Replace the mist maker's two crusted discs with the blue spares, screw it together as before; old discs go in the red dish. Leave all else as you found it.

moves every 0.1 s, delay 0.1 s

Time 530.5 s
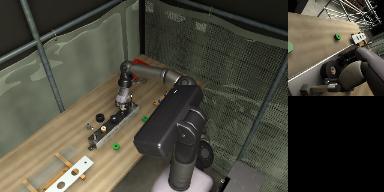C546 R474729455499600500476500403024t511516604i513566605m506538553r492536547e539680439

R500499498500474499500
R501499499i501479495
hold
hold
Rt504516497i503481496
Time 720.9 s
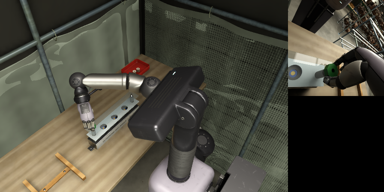C546 R442712416500600501522501402015t512520605i512559606m505537562r491533555e507671430

R501500499499569500500t503513496i502484495m500500497r500500498
R501499499499569501500t504516495i503480494
R501499499499569501500r500500497
R501499499499569501500m500500497e541469497
R501499498499566501500i503481494r500500498
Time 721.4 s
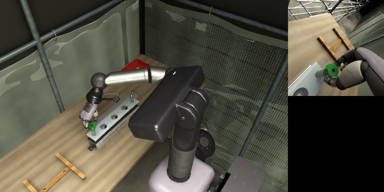C546 R443712416501600501433502425014t512522604i512558606m506537559r491533553e529665437

R500499498499563502500t502515496m500500497r500500498e516445473
R500499498500561501500
R501499498500560501500m500500498r500500498
R501499499500561501500e476432427
R501499499501564501500t504516496m500500498r500501498
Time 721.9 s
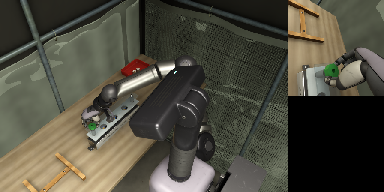C546 R442712416501600500400501506014t511521604i513558605m506537556r491534550e535643426

R501499500501567501500e461460422
R501498500502569500500
R501498500502570500500t505515496m500501499r500501499
R501499500502570500500e454502452
R500499499501570500500
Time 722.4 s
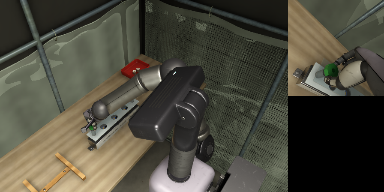C546 R443712416500600499445501584014t512521604i513558605m506537554r491535548e519627397

R500499499501569500500
R500499498501569500500e456524482
R500499498501568500500t503517495i502484495r500501499e459529495
R500499498500568500500
R500499499500568500500e465536509
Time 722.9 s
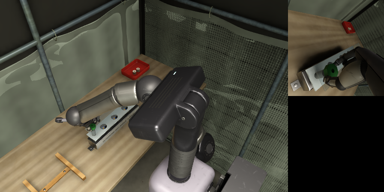C546 R443712416500600500540500592015t513520604i513557605m506538553r491535547e501634386

R500499499500559499500
R500499499500538499500
hold
R500499499500506500500
hold
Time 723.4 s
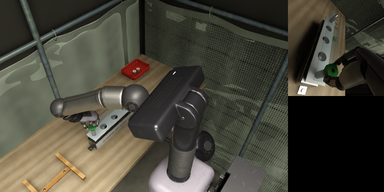C546 R443712416500600500590500544015t513520604i513557605m506538553r491536547e491645389

R500499500
Rt502513497i502486496
R500499500500499500500t501505499i501495499
R500499500500496500500t500499500i500501500
R500499500500479500500t500498500i500502500
R500499500501458500500t500497500i500503500e519476492
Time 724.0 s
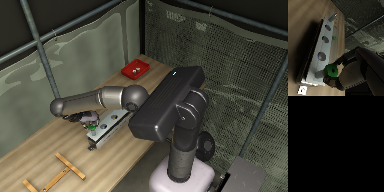C546 R443712416500600500590500544016t513519604i513558606m506538553r491536547e491645389

R501499499501442500500t500496500i500504500
R501499498500434500500t500493500i500507500m500499504r500499503
R501499498500432500500t500495500m500500505r500498505e540468504
R500499499500431500500m500500505r500498506
R500499499500431500500m500500505r500499505e545477521
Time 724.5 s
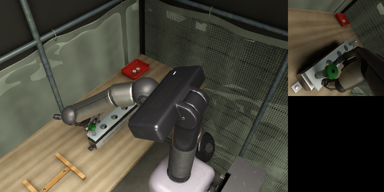C546 R443712416500600500537500593026t513513604i513565606m506537556r491535549e501634387

R500499498500431500500m500499504r500500504
R500499497500431500500m500499503e546491537
R500500497500432500500
R501500498500432500500
R500500499500432500500m500500501e544526569
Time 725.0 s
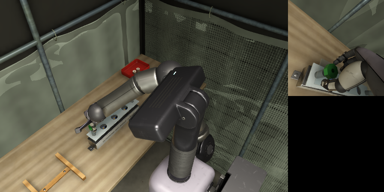C546 R443712416500600500443500582027t513512604i513567606m506536562r491534555e520627398

R500499499500434501500e542544578
R500499500500438501500
R500499502500441501500
R500499502500441501500
R500499501500440501500
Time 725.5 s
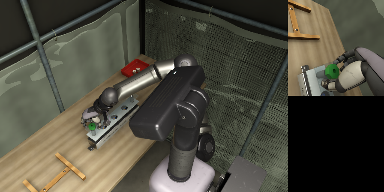C546 R443712415501600500400501505027t513512604i513567606m506536562r491534555e535643426

R500499501500436501500
R500499500500433501500
R500500499500431501500e462537506
R500499498499430501500
R500500498499430501500
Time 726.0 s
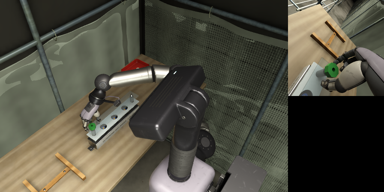C546 R443712416501600501433501426027t513512604i513567606m506536562r491534555e529664437

R500499498499430501500
R500499497500431501500
R500499498500438500500
R500499498500457500500
hold
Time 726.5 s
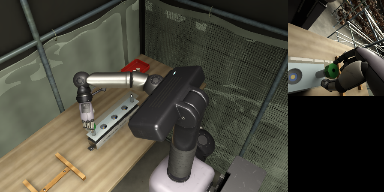C546 R443712416499600500523500403027t513512604i513567606m506536562r491534555e507671430

hold
hold
R501499499
Rt500502500i500498500
Rt500510500i500490500
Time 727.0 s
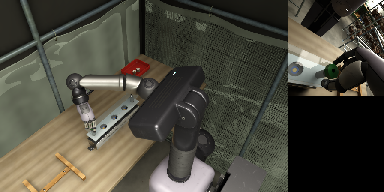C546 R443712416499600500542500409027t513512604i513567606m506536562r491534555e503671427

R501499499500502500500t500512500i500488500
R501499499500517500500t499511500i500487500e513501510
R500500499500538500500t500508500i500498500
R500500499500556500500t501504499i501493498m500500499
R500500499500565500500t502510497i502487496m500500498r500500498e555493526
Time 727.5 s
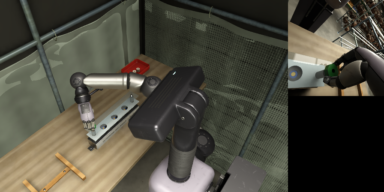C546 R443712416500600500519501402015t512520605i513559606m506536562r491534555e506671430

R500500499500568500500t502515495i502480494m500500497
R500499499499569500500i502481494r500500498
R500499499499569501500t502517495i502480494m500500497r500500498
R500499500499569501500r500500498e545471499
R500499499499567502500m500500497r500500498
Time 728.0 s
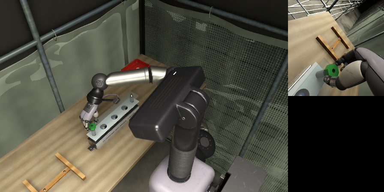C546 R443712416501600501430502428014t513521604i512558606m506536559r491534552e528665437

R500499499499564502500
R500499499500561501500m500500497r500500498
R500499499500560501500
R501499499500561500500
R501499500500564501500m500501498r500501498
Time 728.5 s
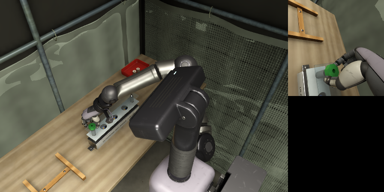C546 R442713415501600500400501509014t512521604i512557606m506536555r491534550e535644427

R501499501500567501500e460454415
R501499501501569501500
R501499500501570500500
R501499500501570500500r500501499e456502450
R501499499501569500500
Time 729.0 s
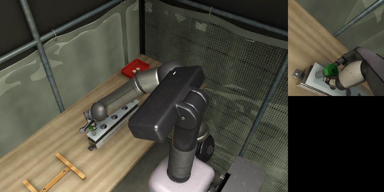C546 R442712416500600499449501586014t514521604i512557606m506537553r491535548e519626395

R501500499501569500500e456518474
R501499498500568500500e457524488
R501500498500568500500e460529505
R501500498500568500500
R501500498500568500500e465536512
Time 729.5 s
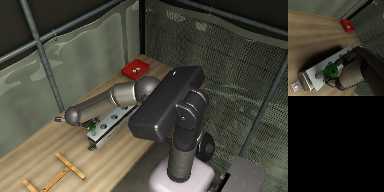C546 R442713416499600500543501590015t513520604i512557606m506537553r491536547e502633386

R501499498500563499500
R501499498500544499500
R501499498500524499500
hold
hold
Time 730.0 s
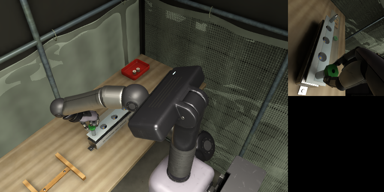C546 R443713416500600500590500543015t513520604i512557606m506537553r491536547e491645389

hold
Rt500517496i503483495
R500499499500498500500t500508498i501492498
R500499499500494500500t500499500i500501500
R500499499500476501500t500498500i500502500
R501499499500456501500t500497500i500502500e520475494
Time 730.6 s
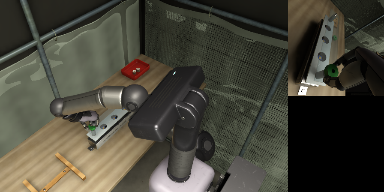C546 R443713416500600500590500544016t513519604i512558606m506537553r491536547e491645389

R501499499500441501500t500496500i500503500
R501499499501434500500t500492500i500509500m500499503r500499502e536467500
R500499499501431500500i500507499m500500505r500499504
R500499498501431500500t499497500m500499506r500499504
R500499498500431500500m499500505r500499505e545478520
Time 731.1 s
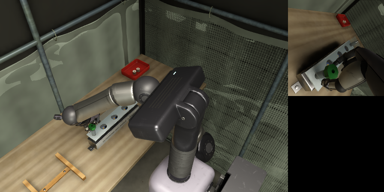C546 R443713416500600500535500594027t513512604i512566606m506537556r491535549e502634388

R500499497500431500500m499500504r500499504
R501499498500431500500r500499504e546492539
R501500498500432500500m500500502
R501500498500432500500
R500500498500432500500e543529569
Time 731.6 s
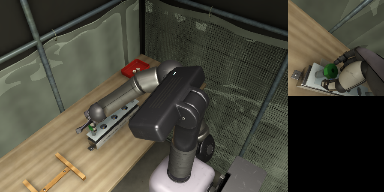C546 R443712416500600500442500581028t513512604i512567605m505537562r491534555e520628399

R499500499500435501500e540546576
R499499501501439501500
R500499502501441501500
R500499501501441501500
R500499501500439501500
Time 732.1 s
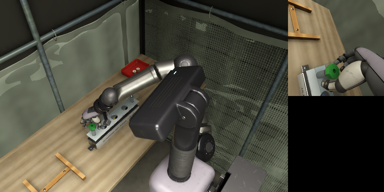C546 R443713415501600500400501504028t513512604i512567605m505536562r491534555e535644427

R500499501500436501500
R500499500500433501500
R500499499500431501500e460535505
R500499498499430501500
R500499498499430501500
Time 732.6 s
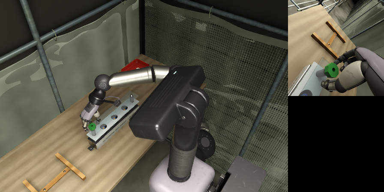C546 R443713416501600501434501425028t512512604i512567605m505536562r491534555e529665437

R500500498499430500500
R500499498500430500500
R500499498500439500500
R501499498500459500500e467507481
hold
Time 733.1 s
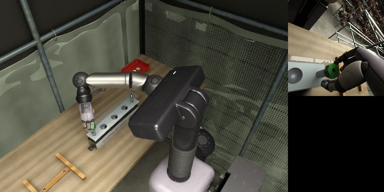C546 R442713416499600500525500403028t512512604i512567605m505536562r491534555e507671430

hold
hold
hold
R500499498500501500500t500503500i500498500
R500499498500506500500t500511500i500489500
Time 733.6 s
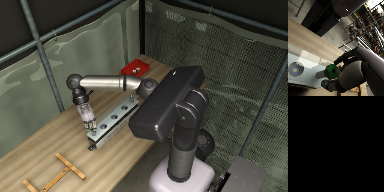C546 R443713416500600500542500409028t512512604i512567605m505536562r491534555e503672428

R500499499500524500500t500512500i500488500
R500499499501544500500t500511500i501489500
R501499500500559500500t500501500i501493501
R501499499500563500500t501505498i501494498m500500499r500500499
R501499499499554500500t503512496i502487496m500500497r500500497e546493518
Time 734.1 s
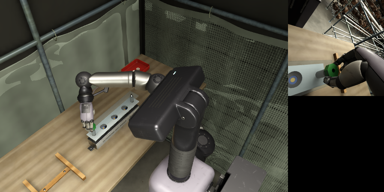C546 R443713416500600501495501400016t511519605i513559606m505536562r491534555e512670433

R500499499499541500500t503517495i502484494
R500499499499530501500t503516496m500500497
R500499499500525501500t503517496i502483495m500500497r500500498
R501499499500523501500r500500498
R501499499500525500500m500500497r500500498
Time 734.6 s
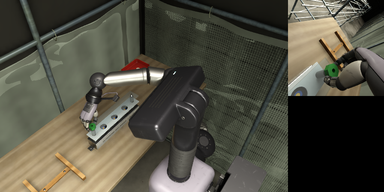C546 R443713416500600500445500417014t512521604i512558605m505537558r492534552e526667437

R501499499500537500500
R500499499500549500500m500500497r500500498
R501499499500546501500e522472492
R501499499499536501500
R500499499499526501500m500501499r500501498
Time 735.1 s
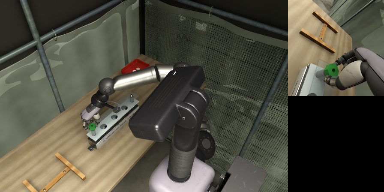C546 R443713416500600501409500458014t512521604i512559605m505537554r492534549e535659436

R500499499500522500500
R500499499500521500500
R500499499500520500500
R500499499500523500500r500501499
R500499498500534499500
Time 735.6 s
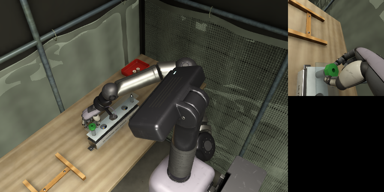C546 R443713416500600500401500488014t513521604i512558605m505537553r492535547e537651432

R500499498500546499500
R500499498500557500500
R500499499500564501500
R501499500501568501500
R501499500501569501500e457484433
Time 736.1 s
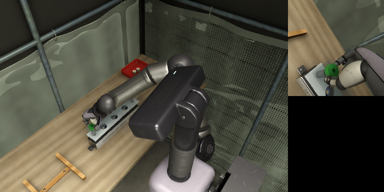C546 R443713415501600499416501555014t512521604i512559605m505537553r491536547e528630409

R500499500501570501500
R500499500501569500500
R500499499501569500500e455516469
R500499498500569500500e457523482
R500500498500569500500e459528498
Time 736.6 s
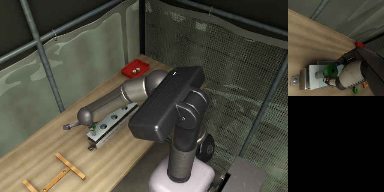C546 R443713416500600500499500600015t513520605i512557605m505537553r491536547e509628387

R500500499500569500500e461533509
R501500499500568500500
R501500499500567500500e468536513
R501499499500551499500
hold
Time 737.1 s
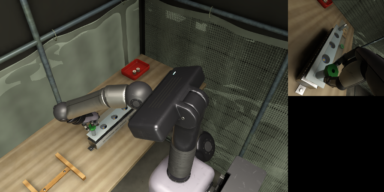C546 R443713416499600500582500557015t512520605i512557605m505537553r491536547e494641388

R500499499500512500500
hold
hold
hold
R500499499500499500500t502511498i501490498
R501499499500494500500t500502500i500498500
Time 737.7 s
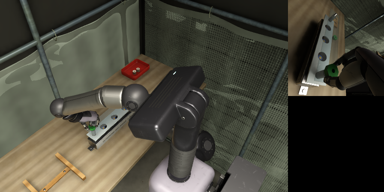C546 R443713416500600500591500542015t512520605i512558605m505537553r491536547e491645390

R501499499500476500500t500499500i500501500
R501499499500456500500t500497500i500502500e519477494
R501499499500441500500t499496500i500503500
R501499499500434500500t500493500i500506500m500500501r500499501e535468500
R501499499500432500500i500506500m500499505r500499504
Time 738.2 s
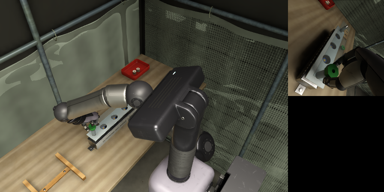C546 R443713416499600500568500574019t512517605i512560605m505537553r491536547e496639389

R500499498501431500500m500499506r500500505e542473513
R500499498501431500500m500499506r500500506
R500499498500431500500m500500504r500499505e545485529
R500500498500432500500m500500503
R500500498500432500500r500499502e545502547
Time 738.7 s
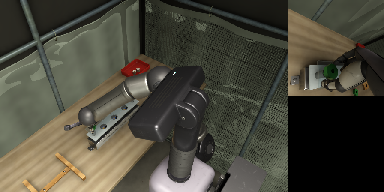C546 R443713416500600500477500597027t512512605i512566605m505536560r492535553e513628394

R500500498500432500500
R500500498500432500500e544529568
R500499499500435501500e540545573
R500499500500438501500
R500499502501441501500
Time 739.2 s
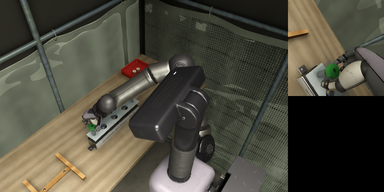C546 R443713415501600499407501537027t512512605i512566605m505536562r492534555e531635417

R500499502501441501500
R500499501501439501500
R500499500500436501500
R500499500500433501500
R500499499499431501500e461536505
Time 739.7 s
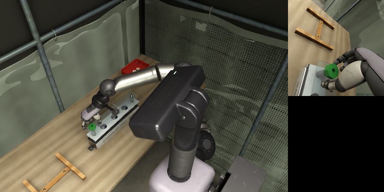C546 R443713416501600501411501455027t512512605i512566605m505536562r492534555e535659436

R500499498499438501500
R500499497499458501500
hold
hold
hold
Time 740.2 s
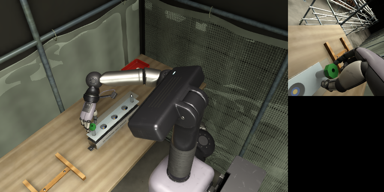C546 R442713416500600500464500407027t512512605i512566605m505536562r492534555e522669437

R500500499
hold
Rt500503500i500497500
R500499499500501500500t500511500i500489500
R500499499500503500500t500512500i501487500
R500499499500519500500t500513500i501486500
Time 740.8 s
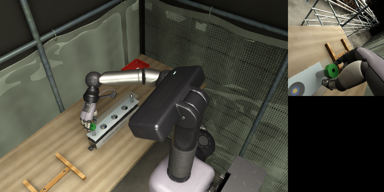C546 R443713416500600500465500406019t512517605i512561606m505536562r492534555e521669436

R500500499501540500500t501502499i501496499
R501500499501557500500t501508497i501490497m500500499r500500499e541480504
R501500499500565500500t502514495i503484494m500500497r500500497
R500500499499566501500t502516495i503481494
R500499498499564502500m500500497
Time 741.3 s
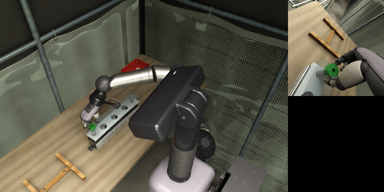C546 R443713416501600501417502445014t512521604i513558606m505536560r492534553e532663437

R500499498499561502500m500500497r500500498
R501499498500560501500r500500498
R501499499500561501500t503516496i501483495m500500497r500500498
R501499499500564500500
R501499500501567501500t505516496m500500498r500500498
